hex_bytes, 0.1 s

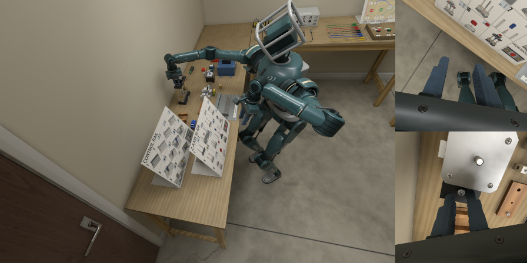R -298 891 1223, 1 100 4, 97 -2 25, 17. L 107 752 670, -30 95 -5, -17 0 99, 35. Base. Camera 1912, -12 76 63, 99 16 0

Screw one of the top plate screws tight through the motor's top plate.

8008008008027FE579D8C800800800800800800AE7800800800
